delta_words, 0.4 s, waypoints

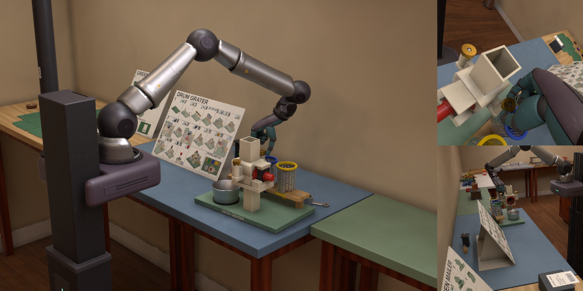R 146 668 1889, 1 100 -1, -94 1 34, 12, tips 15 29 124, 15 68 127, 6 44 74, -10 41 66, -22 39 59. Base. Camera 1759, 0 32 95, 100 0 0

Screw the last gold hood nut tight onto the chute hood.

R right 0 cw 9 close 12t504535485i508460481m500500497r500500497l501500498 B500500500
